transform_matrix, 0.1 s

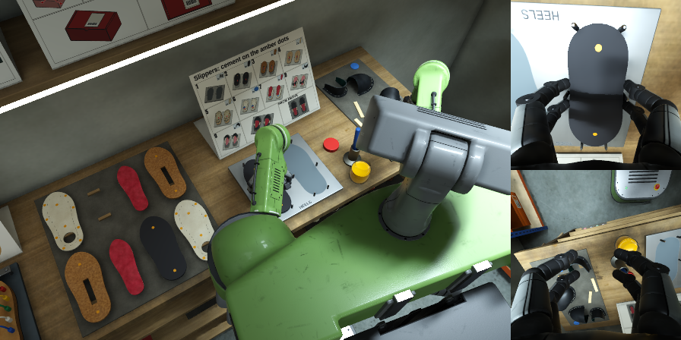R 427 -386 182, 0 0 -100, 0 100 0, 53, tips 18 -34 146, 18 35 146, -18 34 147, -18 -34 147. L 488 3 29, 0 0 -100, -20 98 0, 75, tips 18 47 147, 18 -45 146, -18 -49 147, -18 51 146. Base. Camera -146 271 1192, 51 -18 -84, -33 -94 0
right matrix: -1.000 -0.001 0.000 0.427 -0.001 1.000 -0.002 -0.386 0.000 -0.002 -1.000 0.182; gripper: 0.053; thumb: 0.018 -0.034 0.146; index: 0.018 0.035 0.146; middle: -0.018 0.034 0.147; ring: -0.018 -0.034 0.147
left matrix: -0.979 -0.204 0.001 0.488 -0.204 0.979 0.003 0.003 -0.001 0.003 -1.000 0.029; gripper: 0.075; thumb: 0.018 0.047 0.147; index: 0.018 -0.045 0.146; middle: -0.018 -0.049 0.147; ring: -0.018 0.051 0.146
base: 0.000 0.000 0.000

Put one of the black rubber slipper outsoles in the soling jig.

right matrix: -1.000 -0.001 0.000 0.427 -0.001 1.000 -0.003 -0.386 0.000 -0.003 -1.000 0.182; gripper: 0.052; thumb: 0.018 -0.035 0.146; index: 0.018 0.035 0.147; middle: -0.018 0.034 0.146; ring: -0.018 -0.035 0.147
left matrix: -0.979 -0.204 0.002 0.488 -0.204 0.979 0.004 0.002 -0.002 0.004 -1.000 0.028; gripper: 0.078; thumb: 0.018 0.049 0.147; index: 0.018 -0.047 0.146; middle: -0.018 -0.051 0.147; ring: -0.018 0.053 0.146
